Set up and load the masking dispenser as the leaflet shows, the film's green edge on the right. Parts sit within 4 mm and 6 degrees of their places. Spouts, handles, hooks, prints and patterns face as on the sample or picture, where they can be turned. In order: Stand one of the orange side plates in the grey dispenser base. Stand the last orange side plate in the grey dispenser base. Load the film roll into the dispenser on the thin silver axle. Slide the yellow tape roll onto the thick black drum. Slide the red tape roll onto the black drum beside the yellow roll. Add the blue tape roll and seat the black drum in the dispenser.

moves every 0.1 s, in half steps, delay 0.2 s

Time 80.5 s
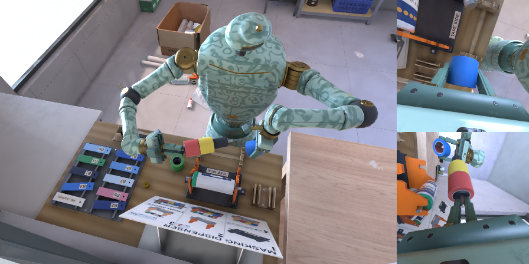C555 R476684359594477474492414550011e411703444 L543705370474597504515500599059e629660377

L474470506519478526500
L474470506518478525500
L474470506520478524500
L476470505518478525500
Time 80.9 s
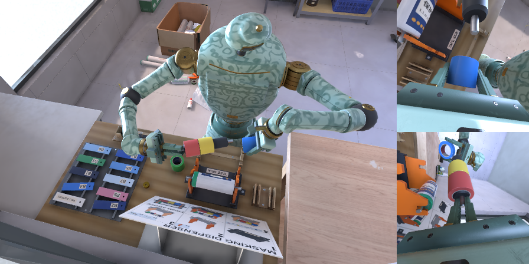C555 R476684359594477474492414550011e411703444 L538699371456589511500488599059e632665377

L477472506518478525500
L478474506517480523500
L484478503512484516500
L490484502508490512500
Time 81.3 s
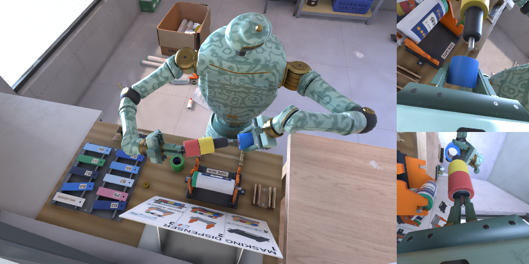C555 R476684359594477474492414550011e411703444 L533694371442580513488475596059e634669378

L495492503
L498496501501498502500
hold
L501500502500500500500
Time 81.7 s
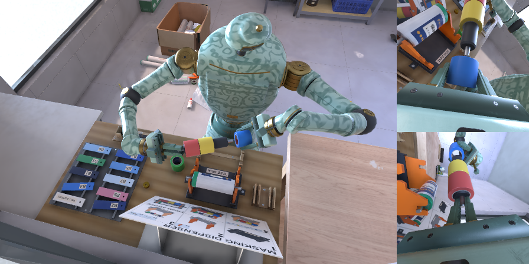C555 R476684359594477474492414550011e411703444 L530690372432572513482466592059e635672378

L499500503
L492500502
L482500499500498500500
L472500497
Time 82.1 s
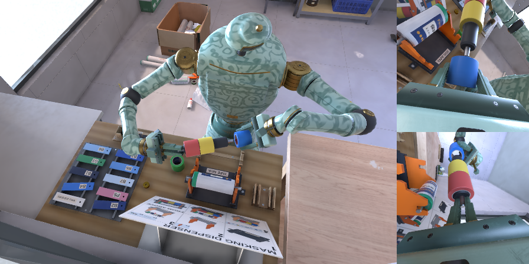C555 R476684359594477474492414550011e411703444 L530690372432572513482465592059e635672378

L465500496500498500500
L465500496500498500500
L467500495
L467498495
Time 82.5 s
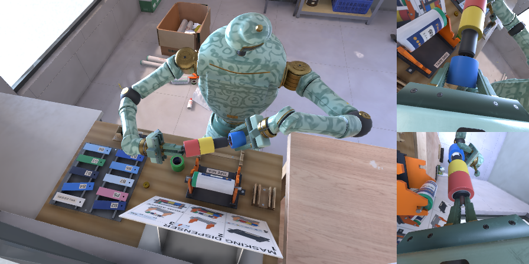C555 R476684359594477474492414550011e411703444 L523691371432572513481465592059e631672375

L464498494
L457498493
L456496492
L462496494499500503500
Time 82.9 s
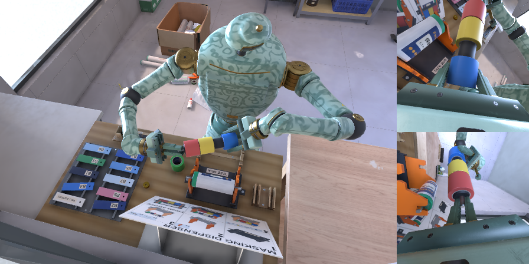C555 R476684359594477474492414550011e411703444 L517691370432572513480465592059e624671373

L470496496498500505500
L481498498
L493498499498498505500
L498498501
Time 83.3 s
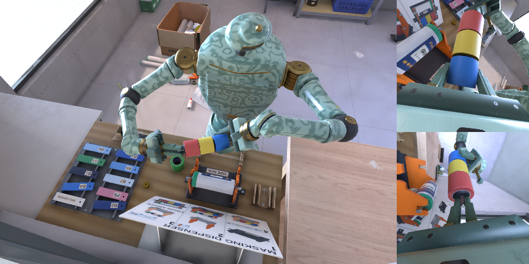C555 R476684359594477474492414550011e411703444 L508691368430571512481465592059e616671370

hold
hold
hold
R501498502499500498519
hold
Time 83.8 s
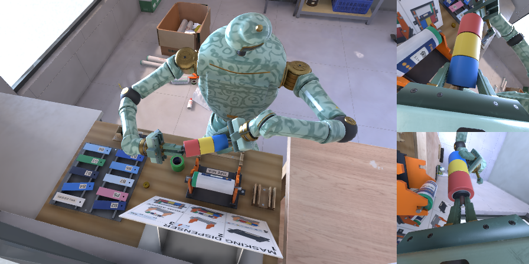C555 R476684359594477474492414550011e411703444 L508691368429570511481466592059e616671370

hold
hold
R496500502 L502498499498502501500
R489502505 L505502496491504500500
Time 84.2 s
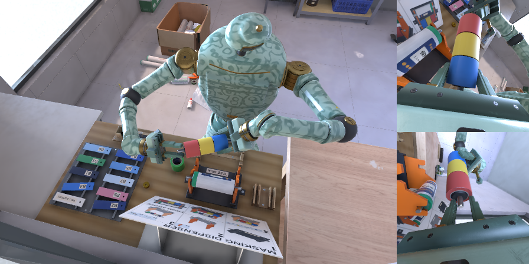C555 R476684359594476474492414550030e411703444 L508691368429570511481466592059e616671370

R476506509 L507508492484506499500
R464508512 L510512489474508497500
R461508511 L511516486467510495500
R469506510 L512520483464512494500
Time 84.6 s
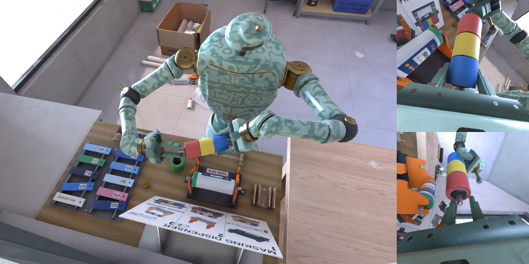C555 R474684359594476474491414550030e411703445 L508691367430571510482469594059e616671370

R481504507 L514518483463512497500
L516518482463512497500
L516518482464512499500
L511516482464514499500
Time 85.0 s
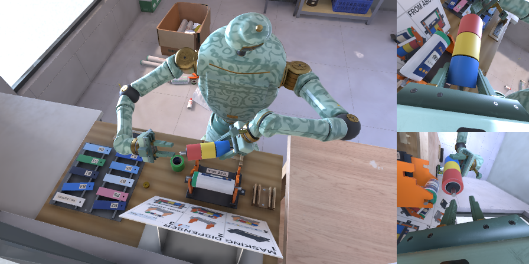C555 R467686361593476474492414550030e409703448 L511696363433574497490496599059e618669371

L512518483463514502500
L512516483463514502500
L512516483464512503500
L511514482462512504500e524508509
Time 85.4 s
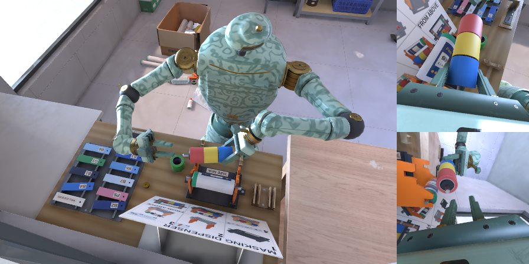C555 R467686361593476474492414550030e409703448 L513700359433573484500522598059e622670372

L512516483463512506500e525510511
L512514483463512506500e529518511
L512514483464512508500
L510514484466512507500
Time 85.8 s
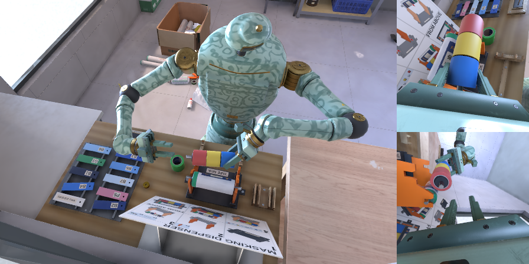C555 R467686361593476474492414550030e409703448 L515704356430566473507544589059e627672374

L508510488472510506500
L506506493480506505500
L505504496488504503500
hold
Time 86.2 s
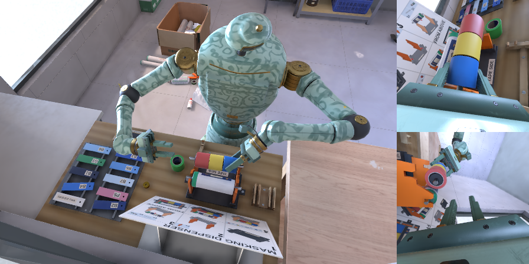C555 R467686361594476474492414550030e409703448 L518707352424554463512567573059e632677376

hold
hold
L501500502498500501500
L501506502498502501500
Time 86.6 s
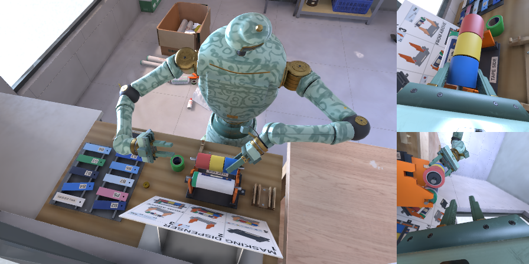C555 R467686361593476474492414550030e409703448 L518708351423551462513571569059e633679377

L501516502
L503522501500502500500
L503528501
L503530501498502501500
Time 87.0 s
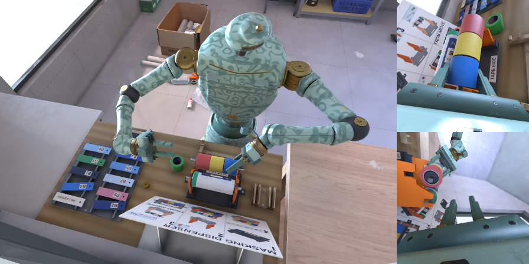C555 R467686361593476474492414550030e409703448 L518711351423551463514571569059e633680377

L501532502498500501500
L501532502
L501530502
L500526500
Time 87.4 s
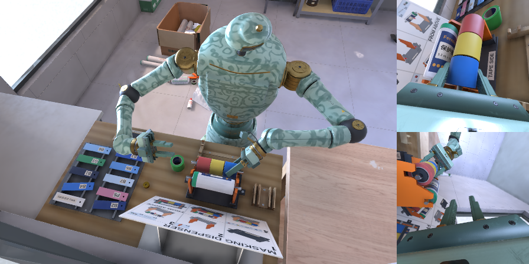C555 R467686361593476474492414550030e409703448 L519718351423551463515572568059e633684377

L500520500
L500512500
hold
hold
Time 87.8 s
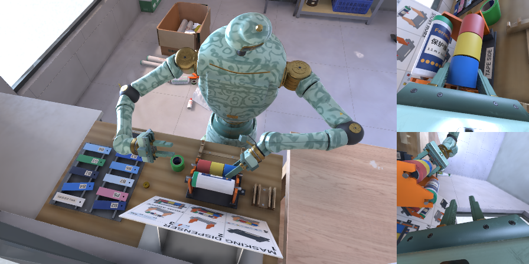C555 R467686362594476474492414550030e409703448 L519723351423551462515572568059e633688377

hold
L500500500500500500510
L500500500500500500508
hold
hold
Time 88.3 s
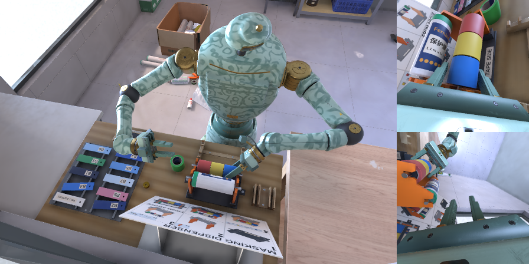C555 R467686361593476474492414550030e409703448 L519724351423551462515572568068e633689377

R501498502501500502540 L502498504
R501498502501500502540 L507494506e507488501
R501498502500500500540 L515488508
R501500502500500500520 L527478516
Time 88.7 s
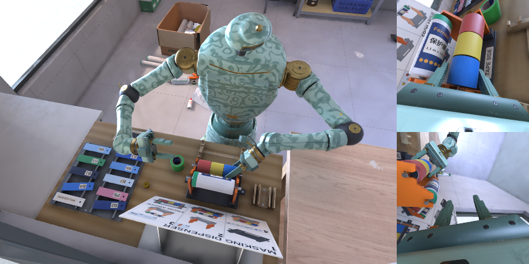C555 R467686361594477474492413550063e409703448 L519724352423551463515572568067e633689377

L535468523
L533452533
L524440542
R498498501 L515428551499500498500
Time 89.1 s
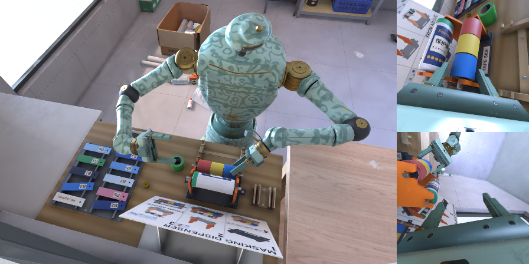C555 R467686362594477474492413549090e409703448 L524718355423551462514572568067e638685380

L507420554
L502422539e503452501
L499432516500502500524e501452502
L497450479
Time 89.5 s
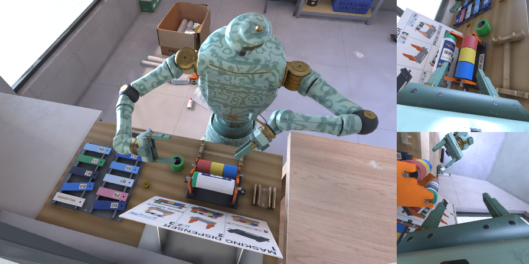C555 R467686362594477474492413549090e409703448 L527703365423551462515572568067e642678382

L496468453
L498480448
L499488459
L499494478
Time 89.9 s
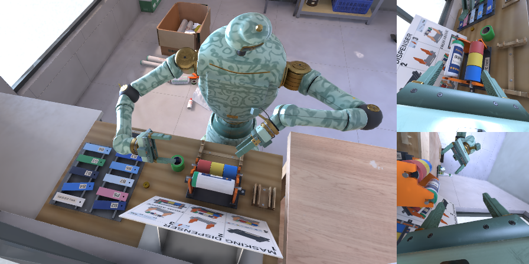C555 R467686361594477474492413549090e409702448 L527694359423551463515572568091e642671382

hold
hold
hold
hold
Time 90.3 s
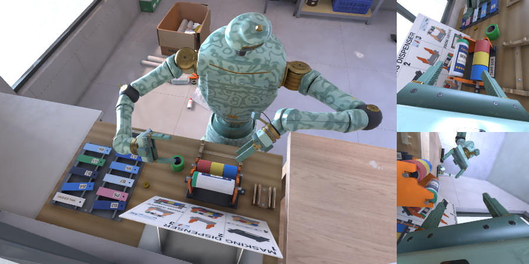C555 R467686361594477474492413549090e409702448 L526693355423551463515572568091e641670382

hold
hold
L500500500
hold
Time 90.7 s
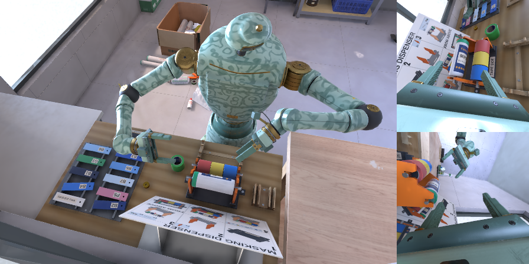C555 R467686362594477474492413549090e409702448 L526693355423551463515572568091e641670382

hold
hold
hold
hold
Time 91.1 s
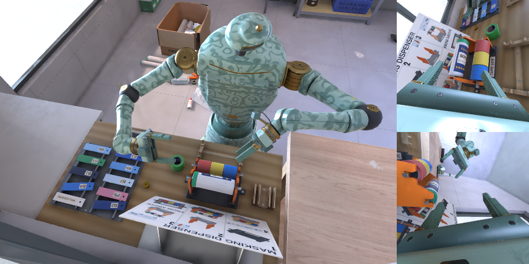C555 R467686362594477474492413549090e409702448 L526693355423551463515572568091e641670382

done
